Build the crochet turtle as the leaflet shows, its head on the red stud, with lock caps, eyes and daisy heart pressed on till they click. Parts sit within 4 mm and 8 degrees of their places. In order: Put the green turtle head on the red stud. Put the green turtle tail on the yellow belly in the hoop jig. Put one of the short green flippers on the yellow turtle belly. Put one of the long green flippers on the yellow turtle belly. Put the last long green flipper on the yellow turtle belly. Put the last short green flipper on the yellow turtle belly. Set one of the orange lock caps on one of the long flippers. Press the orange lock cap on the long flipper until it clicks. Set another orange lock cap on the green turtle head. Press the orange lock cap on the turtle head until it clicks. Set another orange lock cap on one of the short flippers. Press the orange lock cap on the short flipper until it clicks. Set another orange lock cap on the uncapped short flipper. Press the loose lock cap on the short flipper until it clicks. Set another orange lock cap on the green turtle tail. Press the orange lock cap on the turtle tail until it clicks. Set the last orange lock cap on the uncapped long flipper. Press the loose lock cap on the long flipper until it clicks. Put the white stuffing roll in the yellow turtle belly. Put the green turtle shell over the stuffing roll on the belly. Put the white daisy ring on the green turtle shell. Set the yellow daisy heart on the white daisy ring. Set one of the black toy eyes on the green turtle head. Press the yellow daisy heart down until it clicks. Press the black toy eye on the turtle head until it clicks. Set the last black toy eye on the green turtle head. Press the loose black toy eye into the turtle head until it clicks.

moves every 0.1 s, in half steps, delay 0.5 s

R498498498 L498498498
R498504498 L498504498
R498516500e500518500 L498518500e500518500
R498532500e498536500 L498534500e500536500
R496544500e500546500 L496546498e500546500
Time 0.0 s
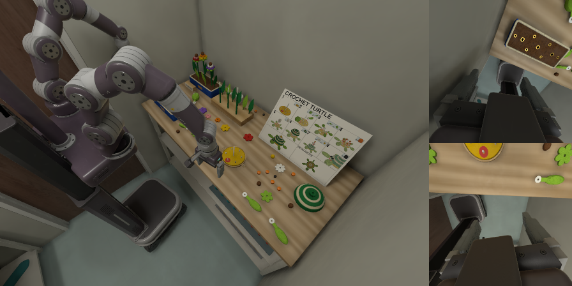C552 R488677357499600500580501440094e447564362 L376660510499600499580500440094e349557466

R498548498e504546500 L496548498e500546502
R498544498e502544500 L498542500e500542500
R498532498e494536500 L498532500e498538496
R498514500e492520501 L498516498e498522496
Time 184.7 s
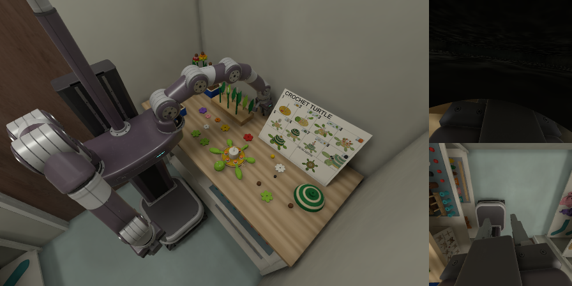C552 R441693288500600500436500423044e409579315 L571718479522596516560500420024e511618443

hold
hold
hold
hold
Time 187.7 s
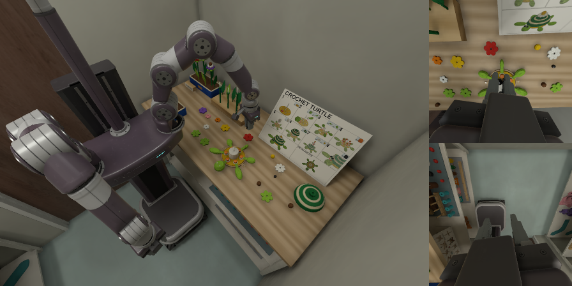C552 R441693288500600500436500423044e409579315 L533680412506600504546501411013e486568408

hold
hold
hold
B501499504
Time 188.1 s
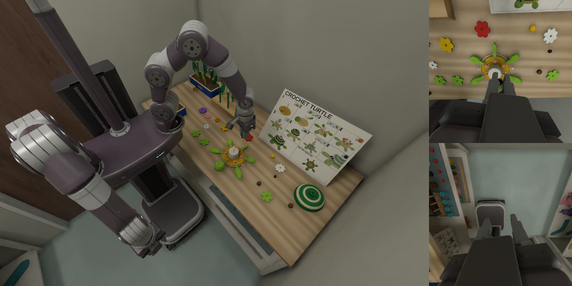C552 R441693288500600500436500423044e409579315 L528679401505600503547500412013e482567404

B504495514
B507490529
B511485544
B514482556
B517479565
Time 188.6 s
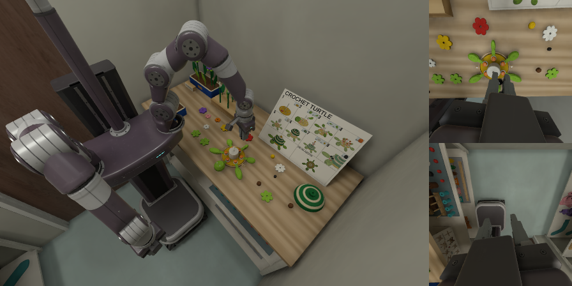C552 R441693288500600500436500423044e409579315 L527680400505600503547500412013e482567403

B518477570
B519476571
B518478568
B517480563
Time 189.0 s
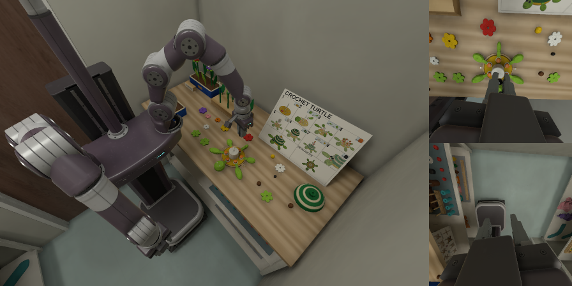C552 R448693288500600500443500418044e413579311 L525680406505600503554500416013e479566405

B514482554
B510486542
B507491528
B503496513
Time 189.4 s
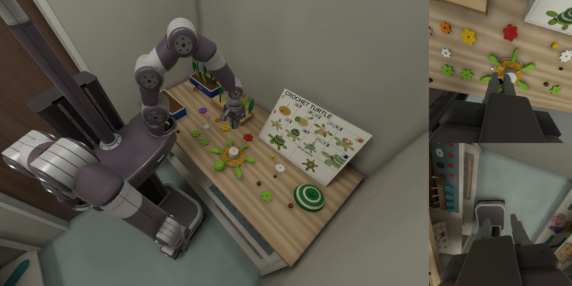C552 R465693287500600500461500408044e427579304 L517680419504600504570500429013e472567409

B502498506
B503498510
B505496520
B507493530
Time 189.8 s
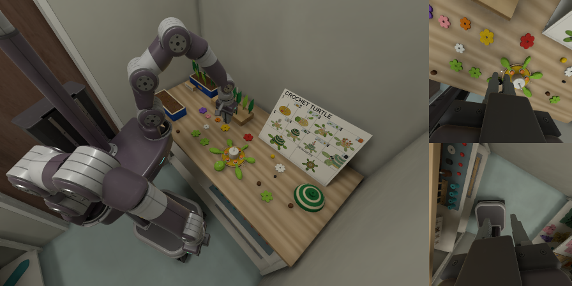C552 R479693289500600500476500403044e438579300 L508679428503600504581500441013e466566411

B510491539
B513490547
B515488554
B516487560
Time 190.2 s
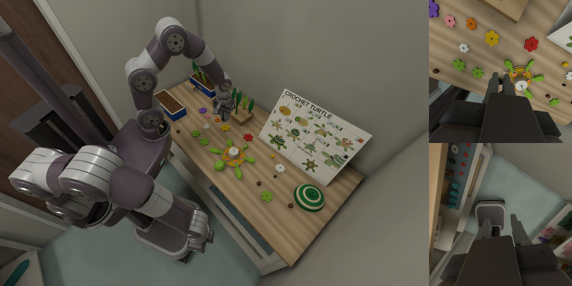C552 R483693292500600500481500402044e443579300 L506679431503600504583500445013e464567412

B518486566
B519485572
B520484576
B521483578
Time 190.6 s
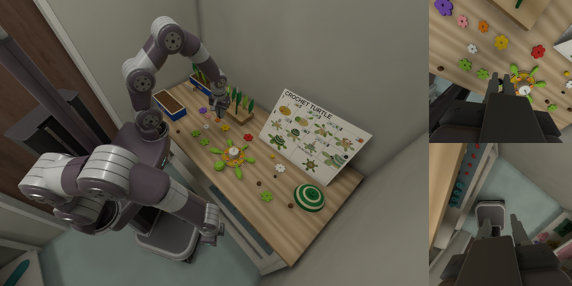C552 R492693296500600500491500400044e450579300 L500679437503600505589500454013e461567414

B522483581
B522483582
B522483582
B522483580
